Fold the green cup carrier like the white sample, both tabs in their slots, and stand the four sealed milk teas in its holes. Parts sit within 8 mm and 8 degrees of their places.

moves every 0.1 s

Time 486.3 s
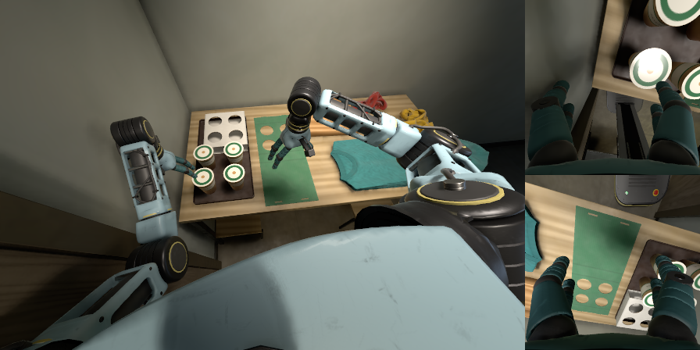C561 R522620337500600500407500464112t519434631i519566631m481566631r481434631e591578306 L422634324500600500593500536112t519566631i519434631m481434631r481566631e443604256

R500499499 L500500499
R500494498
R500484498 L499499499
R499482498e499492506 L499499498
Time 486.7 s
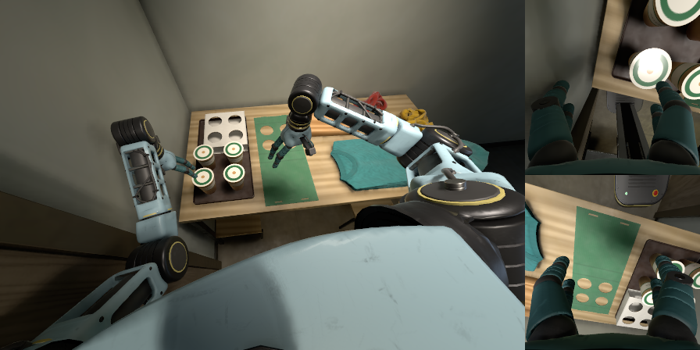C561 R523617337500600500407500464112t519434631i519566631m481566631r481434631e591577307 L422634325500600500593500536112t519566631i519434631m481434631r481566631e443604256

R499486499
hold
hold
hold
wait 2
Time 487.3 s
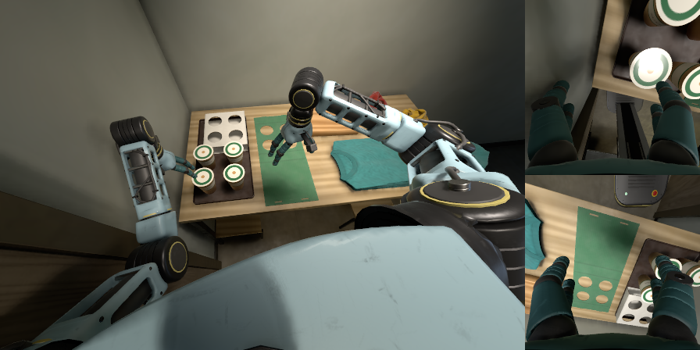C561 R523614337500600500407500464112t519434631i519566631m481566631r481434631e591575308 L422633324500600500593500536112t519566631i519434631m481434631r481566631e443604256

R499499497
L499499497
hold
hold
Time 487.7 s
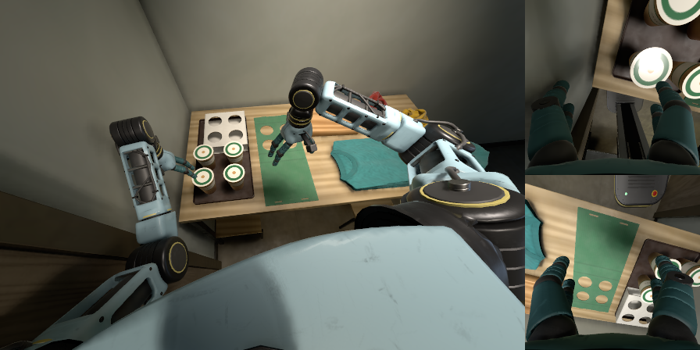C561 R522614337500600500407500464112t519434631i519566631m481566631r481434631e591575308 L421633324500600500593500536112t519566631i519434631m481434631r481566631e443604255

hold
hold
B499497502
B498489507
B496477513
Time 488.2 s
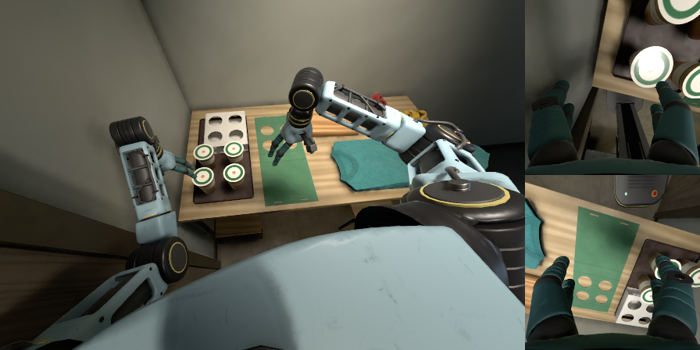C561 R523614337500600500407500464112t519434631i519566631m481566631r481434631e592575307 L422633324500600500593500536112t519566631i519434631m481434631r481566631e444604256

B493466520
B491457526
B490449531
B490443533
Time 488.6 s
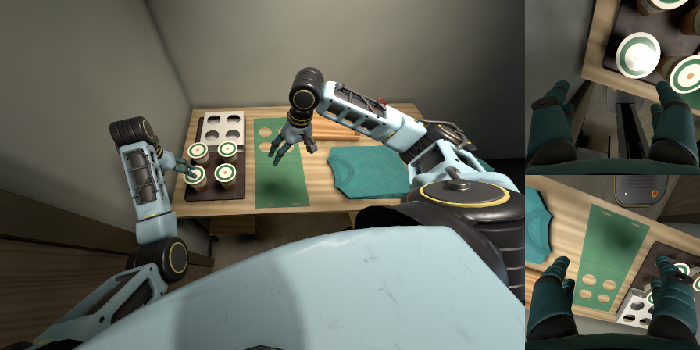C561 R523614337500600500407500464112t519434631i519566631m481566631r481434631e590575306 L422633324500600500593500536112t519566631i519434631m481434631r481566631e441604256

L500500500 B490440535
B490440536
B490442535
B490446533
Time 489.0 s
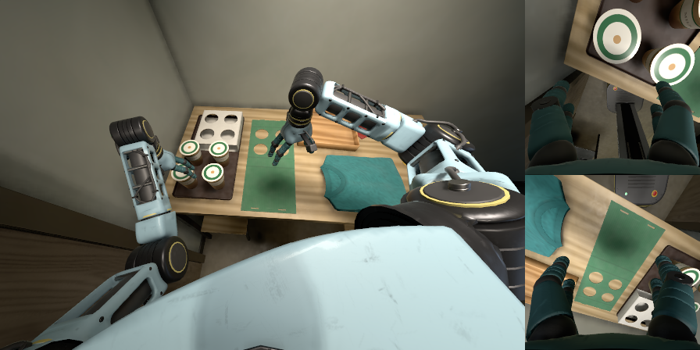C561 R522615337500600500407500464112t519434631i519566631m481566631r481434631e589575306 L421633324500600500593500536112t519566631i519434631m481434631r481566631e440604256

B491452529
B492460524
B494470517
B496481511
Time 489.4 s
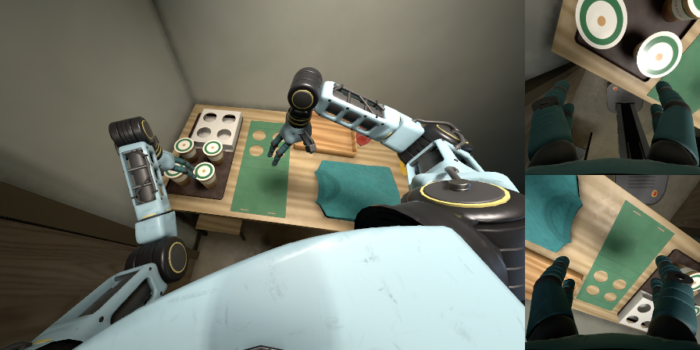C561 R522614337500600500407500464112t519434631i519566631m481566631r481434631e589576308 L421633324500600500593500536112t519566631i519434631m481434631r481566631e442604255

hold
hold
hold
R499499498
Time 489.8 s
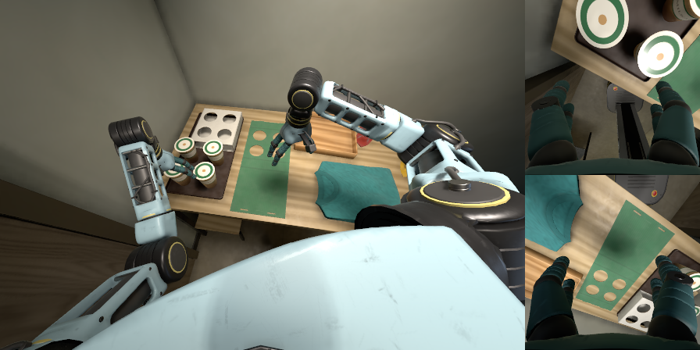C561 R522614337500600500407500464112t519434631i519566631m481566631r481434631e591576308 L421633324500600500593500536112t519566631i519434631m481434631r481566631e444604255

hold
hold
hold
hold
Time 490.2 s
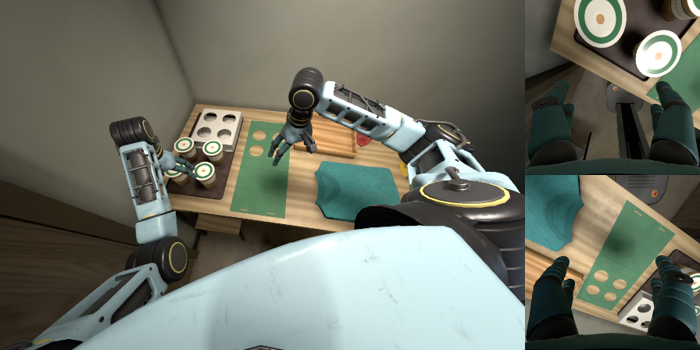C561 R522614337500600500407500464112t519434631i519566631m481566631r481434631e591575308 L421633324500600500593500536112t519566631i519434631m481434631r481566631e443604255

hold
hold
hold
hold
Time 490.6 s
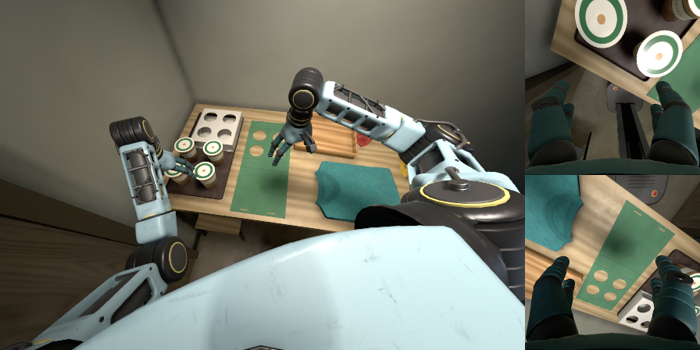C561 R522614337500600500407500464112t519434631i519566631m481566631r481434631e591575308 L421633324500600500593500536112t519566631i519434631m481434631r481566631e443604255

hold
hold
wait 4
R500501502500507500500t500507500i500493500m500493500r500507500 L499499494506500502500t500493500i500507500m500507500r500493500e498508488
R501502505500514500500t500512500i500488500m500488500r500512500 L499498490512500504500t500488500i500512500m500512500r500488500e497516475
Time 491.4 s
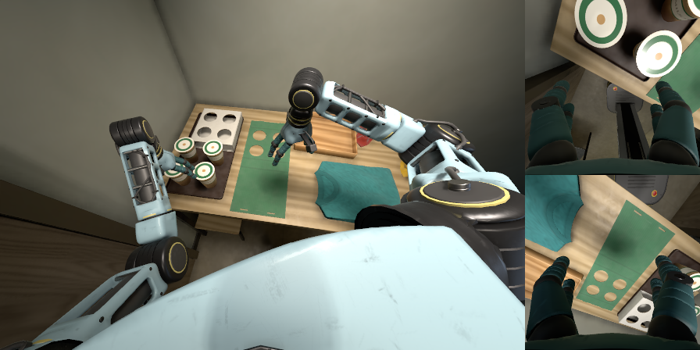C561 R522615337500600500406500465112t519436631i519564631m481564631r481436631e591575308 L421633324499600501593500536112t519564631i519435631m481435631r481565631e443605255

R501504510500525500500t500511500i500489500m500489500r500511500 L500497486518501506500t500488500i500512500m500512500r500488500e500522462
R502506513500533500500t500511499i500489499m500489499r500511499 L502496484521502507500t500489500i500511500m500511500r500489500
R503508516500539500500t500511500i500489500m500489500r500511500 L504496484522503507500t500497501i500504501m500505501r500495501
R503508517501541500500t500511495i500489497m500489497r500511497 L507497484522505507500t500486501i500521501m500521501r500479501
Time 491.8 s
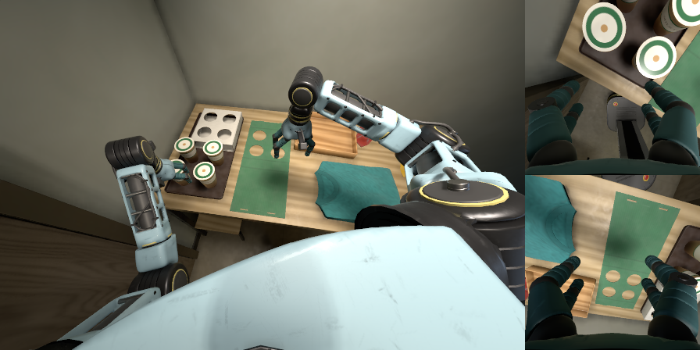C561 R523617342500600499400500498083t519451631i519550631m481550631r481450631e590577308 L422632320492597523594499535086t519551632i519448632m481448632r481552632e445612241

R503508518501542500500t500513488i500488490m500488490r500512490 L512497486521507506500t500497500i500504500m500504500r500496500
R503508518501542499500t500516483i500486485m500486485r500514485 L517497488520510505500t500486499i500521499m500521499r500479499
R503508518500542500500t500510492i500488493m500488493r500512493 L524497491518514503500t500504499i500494499m500494499r500506499
R502508518500542500500t500507499i500484496m500484496r500516496 L530497494514517501500i500493499m500493499r500507499
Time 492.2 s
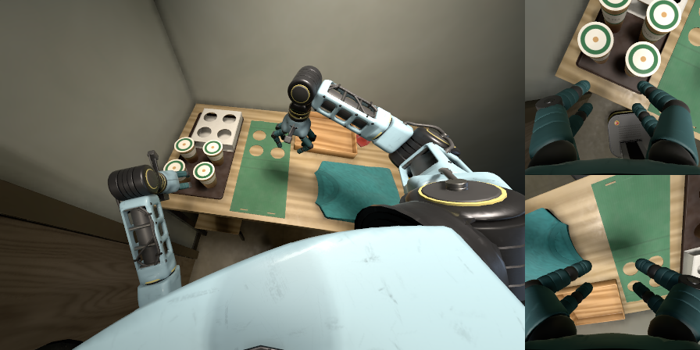C561 R524620348500600499411500546049t519469617i519534620m481534620r481466620e587579308 L427631317490588546597498524062t519541632i519463632m481463632r481537632e448616224

R502508518500542500500t500503496i500496494m500496494r500504494 L535498498511519499500
R502509518501542500500i500500494m500500494r500500494 L537499501507520498500
R503508518501542499500i500502494m500502494r500498494 L538500502506521497500
R503508518501542500500t500502498i500497498m500497498r500503498 L539499502505522497500
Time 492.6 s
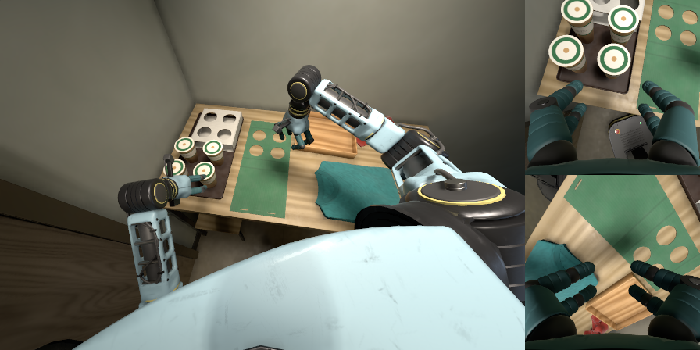C561 R525623355500600499443500582041t519472613i519530615m481530615r481470615e584582309 L439630317503583556600496501079t519548631i519452631m481453631r481548631e449616217

R503508517501542500500t500510495i500485494m500485494r500515494 L539499502505522497500
R503508517501541500500t500499500i500499498m500499498r500501498 L539499502505522497500e493501498
R503508517500541500500i500503499m500503499r500497499 L539499503505521497500e492501500
R503508518500542500500 L539499503505521497500
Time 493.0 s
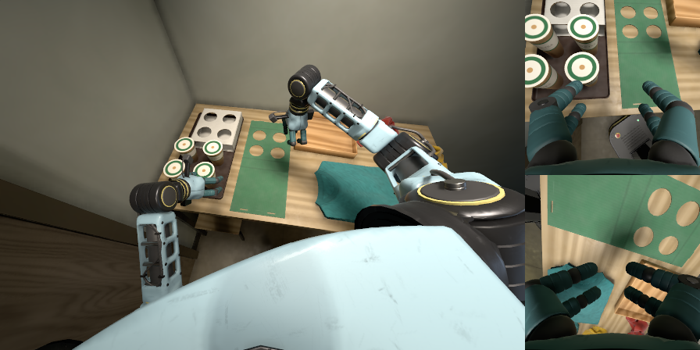C561 R526626361499600499488501599035t519474612i519525612m481525612r481475612e581584309 L453630318520579558597493476080t519548631i519452631m481452631r481548631e447617216

R502508518500542500500 L538499503505521498500
R502508518501542499500 L538499503506521498500
R502508517501542499500 L539499503506522498500
R503507517501542499500 L539498503505522497500
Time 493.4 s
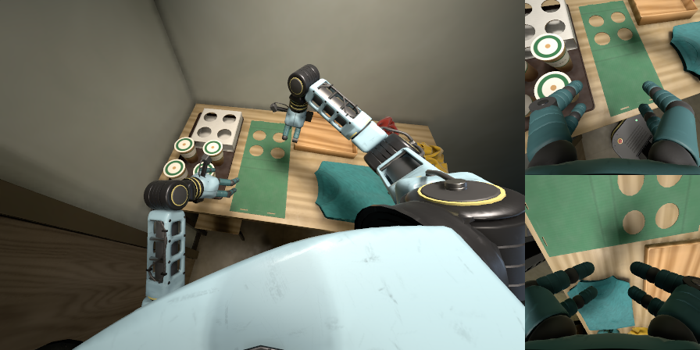C561 R527629368500600499537501593040t519472613i519528613m481528613r481472613e576586310 L467630320535575556588494453080t519548631i519452631m481452631r481548631e446617217

R503508517501542500500 L539498503505522497500
R503508518501542500500 L539498503505521497500
R503508518501542500500 L538499503505521497500
R502508518500542500500 L539499503505521497500
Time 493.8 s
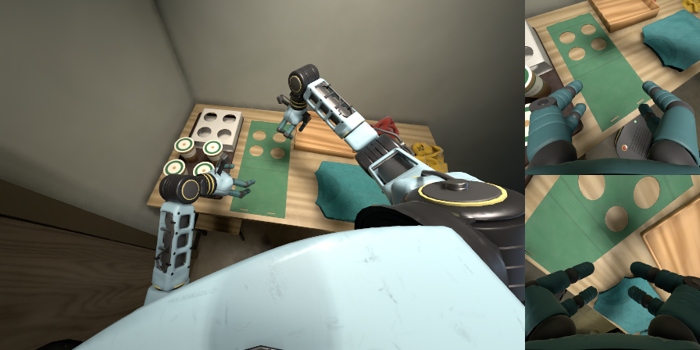C561 R529632374499600499577501564040t519472613i519528613m481528613r481472613e571588311 L480629321550571549574495432080t519548631i519452631m481452631r481548631e445616222

R502508517500542499500e484498506 L538499503505521497500
R502508517500541499500 L538498503505521498500
R502507517501541499500 L536499503505520498500
R503507517501539500500 L532498503505518498500
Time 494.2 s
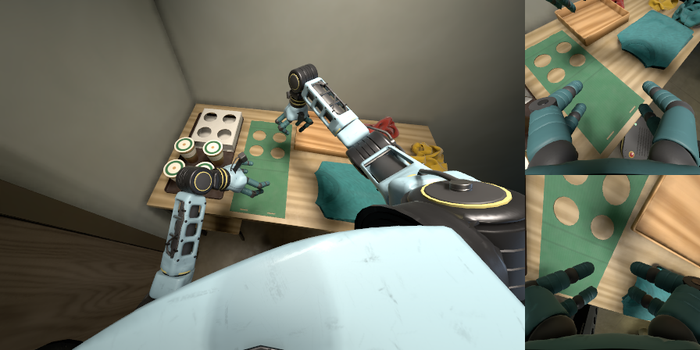C561 R530635380500600499598501521040t519472613i519528613m481528613r481472613e566587313 L494629322563567539555497417080t519548631i519452631m481452631r481548631e445616229

R502506514501534500500 L526498502504515498500
R501504510501526500500 L519498501503511498500
R500502505501516499500 L511499500
hold
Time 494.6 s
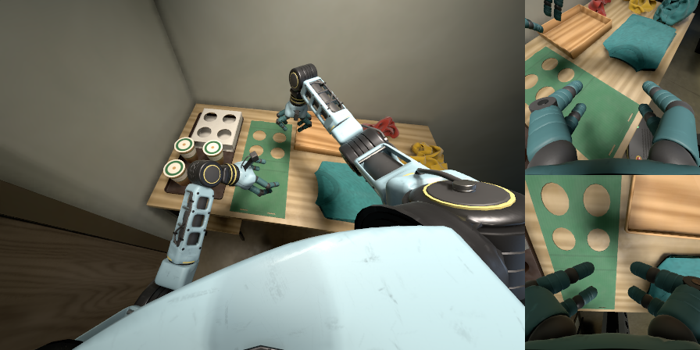C561 R530637385499600499599501487040t519472613i519528613m481528613r481472613e561587315 L502629323569564532542500409080t519548631i519452631m481452631r481548631e446614233

R500499499
hold
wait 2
L499500498
R499503498e500502501 L499503498e501503501
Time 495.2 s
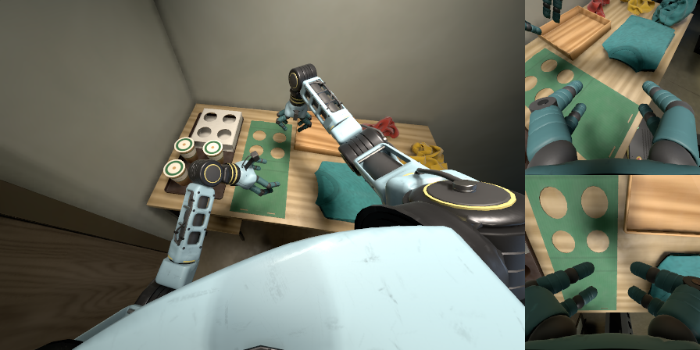C561 R530637385500600500599500485040t519472613i519528613m481528613r481472613e561587315 L502629323570564532542500409080t519548631i519452631m481452631r481548631e446614233

R499508498e500508501 L499509498e501509501
R499516498e499516501 L500517499e501517502
R500523499e498523501 L500524499e500523502
R500531499e498527500 L500531499e499526501
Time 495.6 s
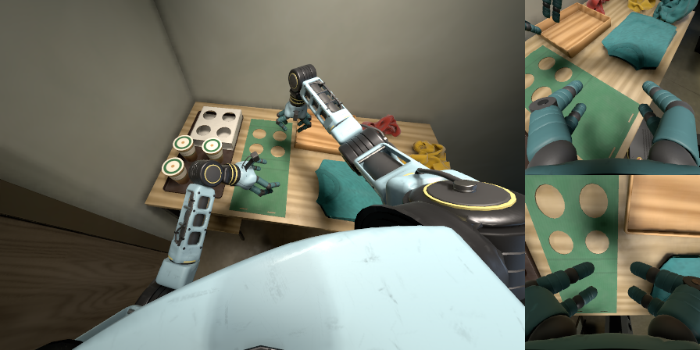C561 R530637385500600500599500485040t519472613i519528613m481528613r481472613e561586315 L502629323570564532542500409080t519548631i519452631m481452631r481548631e446614233

R499532499e498528500 L499531499e499527500
R499529498e498527500 L499529498e500527501
R499526498e499526500 L499526498e500527501
R500525498e499526501 L500526498e500526502
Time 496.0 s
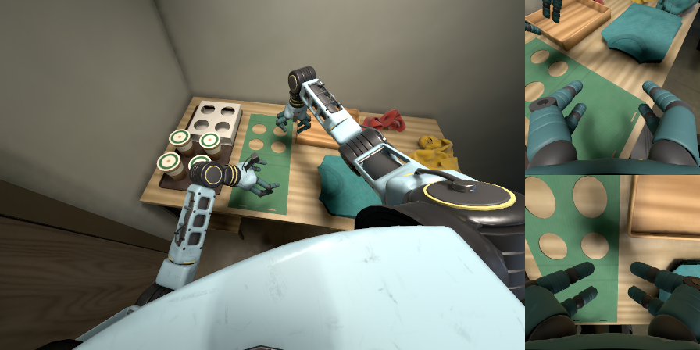C561 R530639385500600500599500485040t519472613i519528613m481528613r481472613e561588315 L502630323570564532542500409080t519548631i519452631m481452631r481548631e446616233

R500526499e499526501 L500526499e500526502
R500525499e499526501 L500526499e500526502
R499526499e498526501 L499526499e500526502
R499525498e499526501 L499525499e500526502
